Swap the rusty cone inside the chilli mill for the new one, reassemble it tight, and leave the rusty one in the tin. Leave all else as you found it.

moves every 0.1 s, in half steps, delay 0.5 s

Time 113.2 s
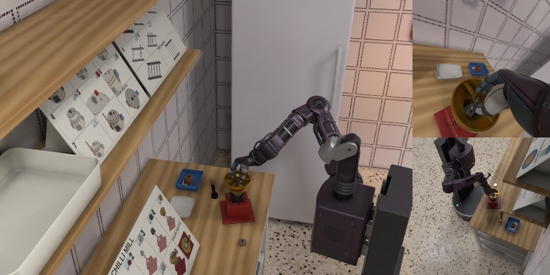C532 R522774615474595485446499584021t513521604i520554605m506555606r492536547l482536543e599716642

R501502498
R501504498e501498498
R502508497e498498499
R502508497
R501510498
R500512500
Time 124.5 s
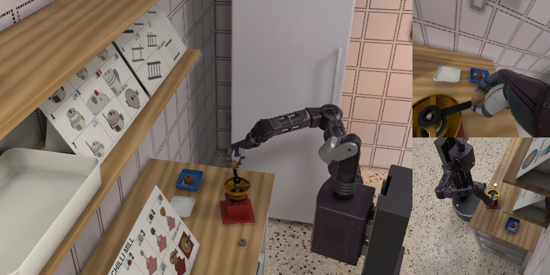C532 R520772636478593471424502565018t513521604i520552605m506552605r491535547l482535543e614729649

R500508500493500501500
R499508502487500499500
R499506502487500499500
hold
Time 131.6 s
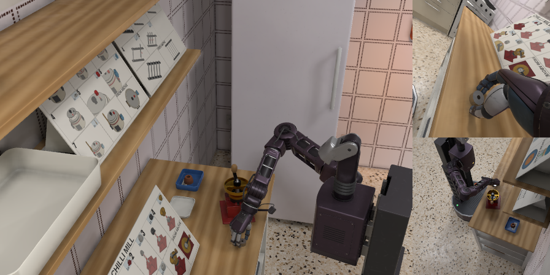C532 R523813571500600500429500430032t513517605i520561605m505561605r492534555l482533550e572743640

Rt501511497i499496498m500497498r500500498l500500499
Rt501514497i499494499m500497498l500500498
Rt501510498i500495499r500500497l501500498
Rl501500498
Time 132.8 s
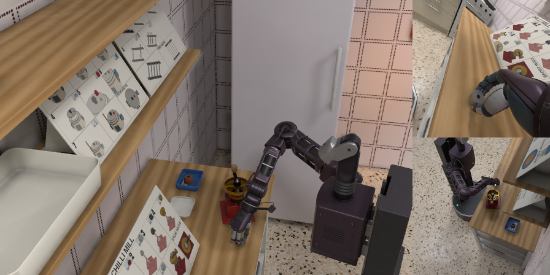C532 R523810571500600500429500430021t513522604i520557606m505555605r492534552l483533546e572740640

R473402553498488499500l500501499
R479406559499486497500
R493420574501484498500e523496508
R515446588500480500500r499501499e532506516
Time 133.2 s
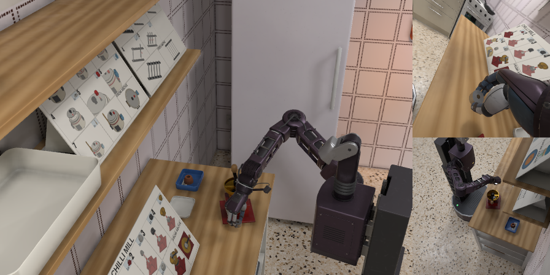C532 R519792578500600500433500426021t513522604i520557605m505555605r492533549l482533544e579728640

R532468598500480500500e545516523
R544488598501480498500e546522523
R539506579503484499500e539522520
R526524549503490499500
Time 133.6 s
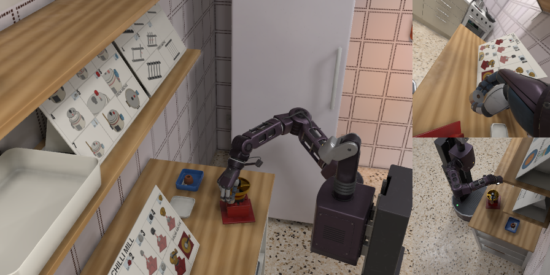C532 R513773590500600500439500421020t513523604i520557606m505555605r492534548l482535543e583728642

R513526521
R504516505501498498500
hold
hold
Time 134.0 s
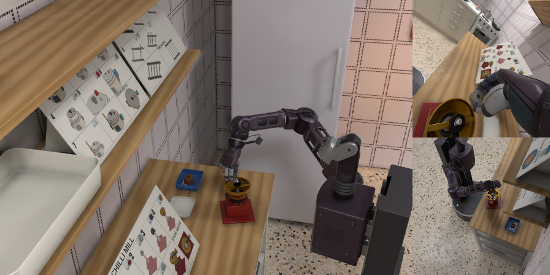C532 R518765608500600499450500413020t513523604i520557606m505555605r491535547l482535543e590730646

hold
R501500498498500499500
R498502499496500495500
R496504500494500494500
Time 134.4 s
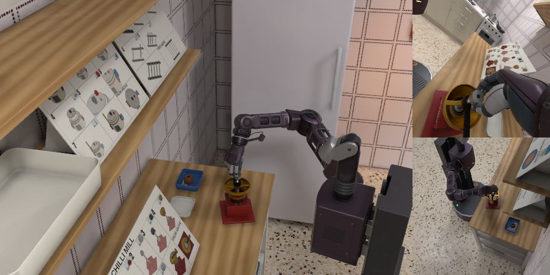C532 R522769615501600500455500411020t513523604i520557606m505555605r491535547l482535543e594734648

R497506498
R499508497
R502508497
R502510497t500512497r500501500
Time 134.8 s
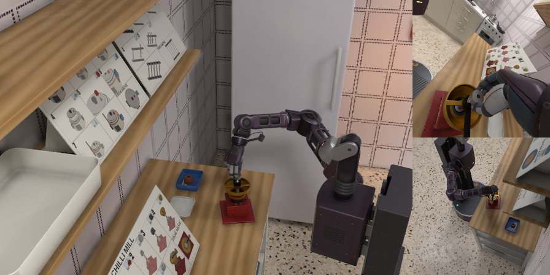C532 R522769615501600499455500411020t513523604i520557606m505555605r491535547l482535543e593734648

R501510498
R501510498
R501508498
hold
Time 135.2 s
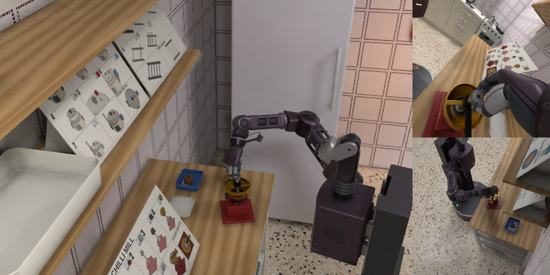C532 R521771616504600497455499411020t513523604i520557606m505555605r491535547l482535543e592735648

R499502497
hold
R499500497
hold
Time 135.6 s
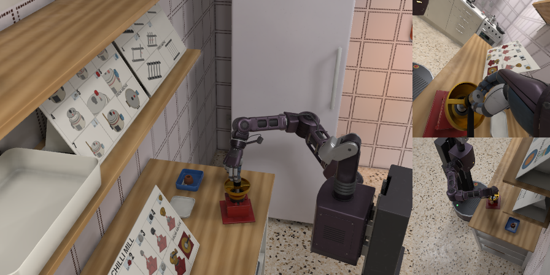C532 R521773616504600497455499411020t512523604i520557606m505555605r491536547l482535543e592736648

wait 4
R499500497501524498500
R499500497501546498500
R501500498503560499500
R501500498503560499500
R499500497504562497500t503512497m499496499e534476501
R498500499501562498500
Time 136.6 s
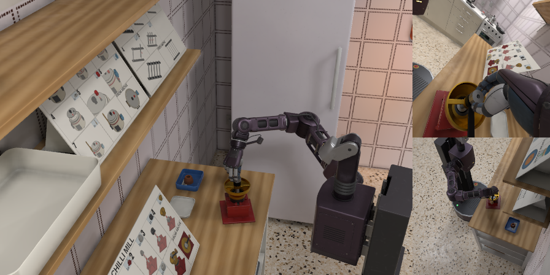C532 R521773615504600497455499411020t512523604i520557606m505555605r491536547l482535543e592736648

R498500499501562498500
R499500497501560498500
R497500496504562497500e508468490
R497500496504558497500
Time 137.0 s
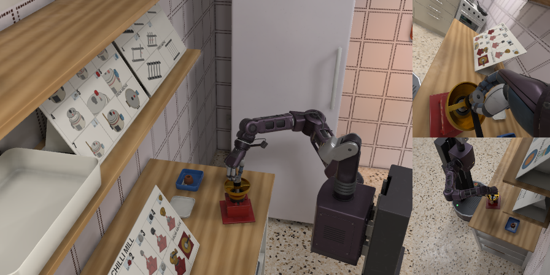C532 R521773616504600497427500432020t511522604i520556605m506554605r491536547l482535543e599734649

R497500496501538498500
hold
hold
hold
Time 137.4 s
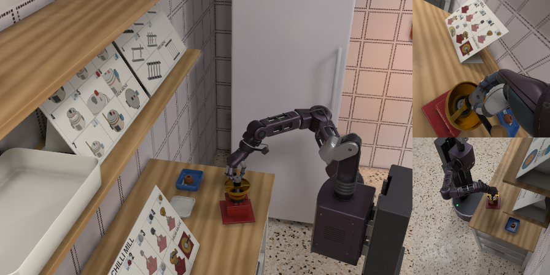C532 R521773616503600496405502468020t512522604i520556605m505554605r491536547l482535543e604729649

Rt502507499i500497499m500499500
Rt500501500i500499500m500499500
Rt500498500i500502500m500502500
Rt500496500i500505500m500505500
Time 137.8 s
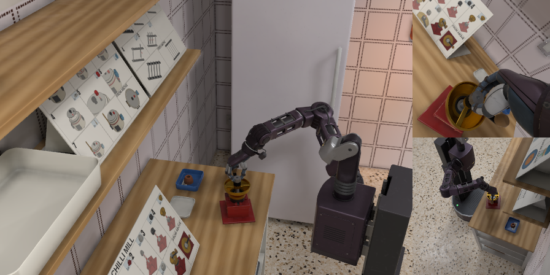C532 R521773616503600496400503495020t511521604i520555605m505553604r491536547l482535543e604725647

Rt501492499i500511500m500512500r500500501l500500501
Rt502492499i500509500r500499504l501498502
Rt502496500r500499503l500498504
Rm501503500r500499505l500499503
Rt500501500r500500503l500500502
Rl500501503
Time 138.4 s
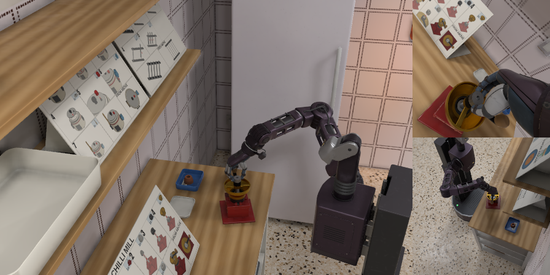C532 R521773616504600496400503494025t511518605i520557605m505555605r491536547l482535543e604725647

R501500498500494504500t500501500r500500502
R503500499499480511500l500500501
R507500499498468515500l500500501
R507502499497464517500r500499501e528526511
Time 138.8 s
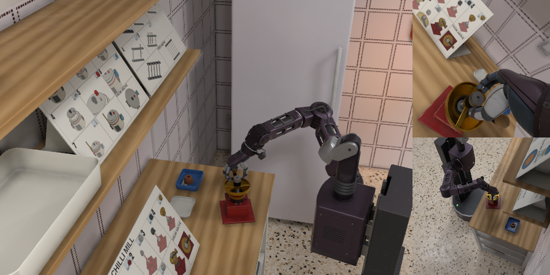C532 R521773615504600496400503494041t513512604i520565605m505565605r491535551l482533546e603725647

R505502498497464517500l501500501
R505502498497464517500
R505502498497464519500
R506502501497464519500l500499501
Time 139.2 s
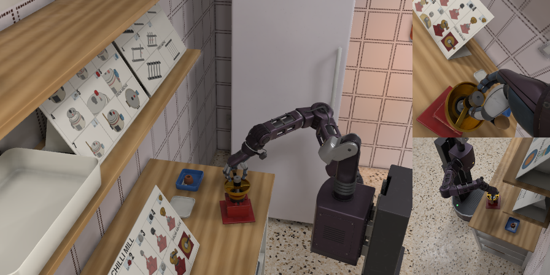C532 R521773615501600496401500489040t512513604i520566605m505566605r491535554l482534549e605727648

R506500510497472514500
R504500525498484508500
R506500535
R510500535
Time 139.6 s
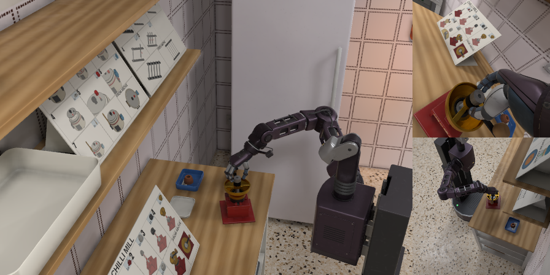C532 R522774616491599493407489465040t513513604i520566605m505566605r492534555l482533550e610732650

R519500527i499495500
R530500517i499492500
R536500502i500491500
R535500483i501490499
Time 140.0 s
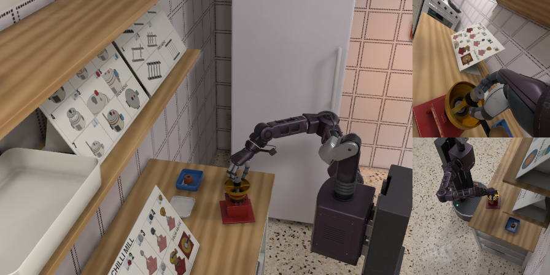C532 R523774618483598489417479448041t513513604i520567605m505566605r492534555l482533550e613738652

R532498467
R524498461i502498500
R511500463i501502501m500500501
R501502462i500504501e494490499
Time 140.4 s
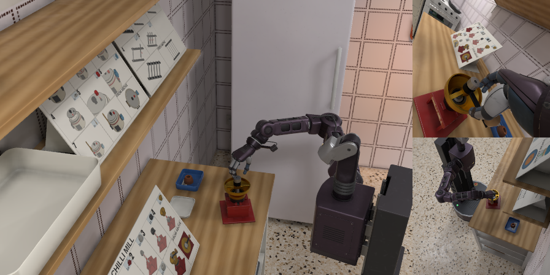C532 R525774624482598488417479448043t513513604i519571605m505566605r492534555l482532550e617740652

R486504463m501505502e482484499
R473504471m501509503
R466504488i500501500m501513503
R459506507501500498500m500517504
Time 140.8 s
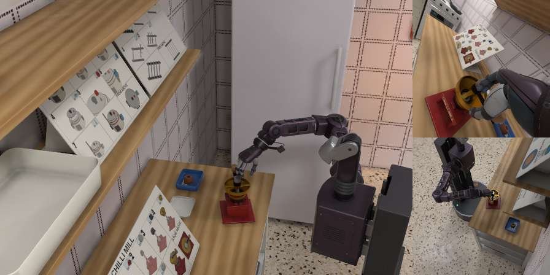C532 R532774621482598489417479449037t513513604i520561605m505563604r492534555l482532550e622741652

R460506523m500519504
R462506536m500518503
R470510543m498515503
R481512547m495509502
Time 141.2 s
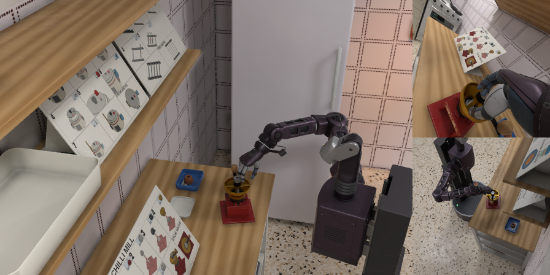C532 R531773614482598489417479448034t513513604i520565606m505555602r492534555l482532550e620739652

R495512545m492501502
R508510539m488493502
R519506520m490492501
R527502492m496493499
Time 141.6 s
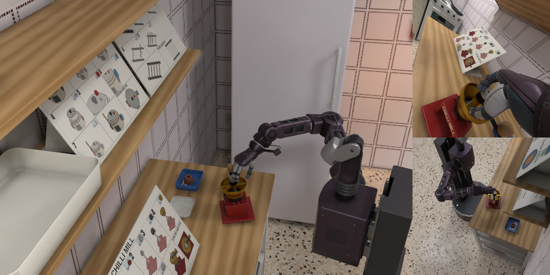C532 R526772615482598488418479447041t513513604i520565606m510568605r492534555l482532550e615738652

R529498477m501493498
R527498472m503495498
R517500469
R508500465m501499500
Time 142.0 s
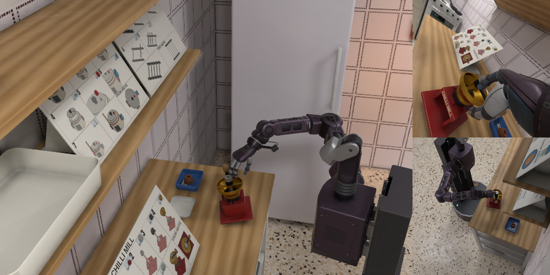C532 R526774624482598488418478447044t513513604i520565606m506574607r492534555l482532550e616741652

R497502464
R484502466e478484499
R471504477m501507502
R463504493m501510503
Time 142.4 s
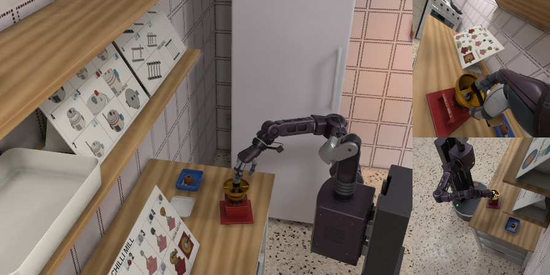C532 R531774621482598489417479448040t513513604i520565606m504567605r492534555l482532550e621741652

R460506510m501515504
R461506524m500520505
R464510535m500522505
R472514542m499521504
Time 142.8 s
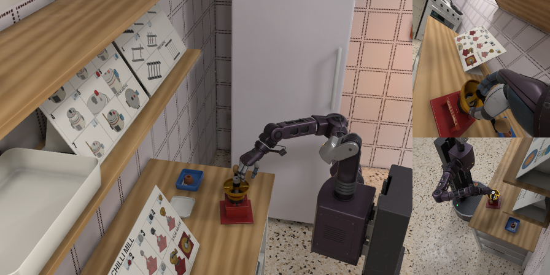C532 R532774615482598489417479448036t513513604i520565606m505558603r492534555l482532550e620740652

R484518541m498519503
R499518534m497515502
R513512518m496512502
R522504501i501508501m498497500
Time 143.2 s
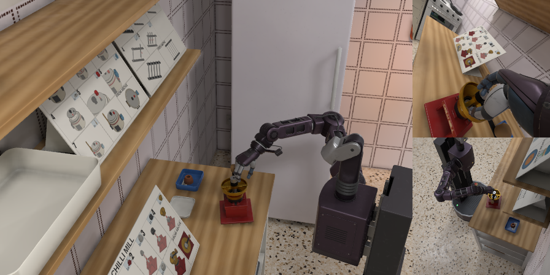C532 R527772615482598489418478448035t513513604i520565606m507557602r492534555l482532550e616738652

R529500489i501505500m500489499
R530500478i501504500m501488499
R524498470m501493499
R516500463
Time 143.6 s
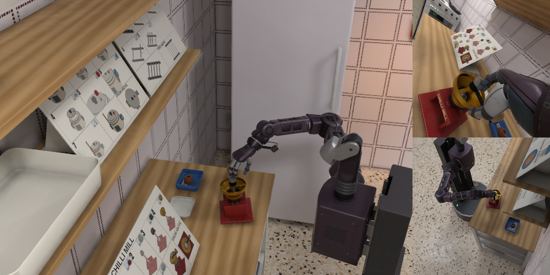C532 R525774623481598488417478448041t513513604i519558605m506575606r492534555l482532550e616740652

R504500463i500499500m501500500
R494502462
R478502470m501506501e475484500
R467504482m501509502
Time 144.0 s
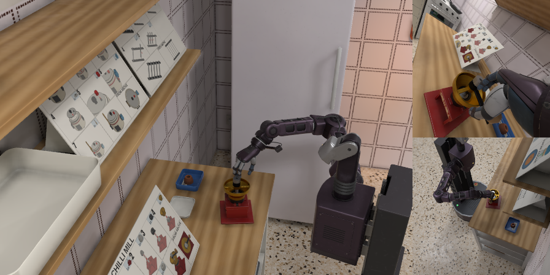C532 R530774622482598489417479448041t513513604i519565605m505569606r492534555l482532550e621742652

R460504498m500513503
R459506516m500518504
R464510524m500521505
Rm500521504
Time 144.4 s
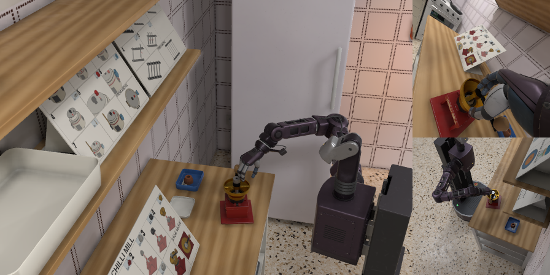C532 R532774616482598489417479449037t513513604i520566605m505559604r492534555l482532550e621741652

R483516514m498519504
Rm496514503
Rm495510502
Rm494506501
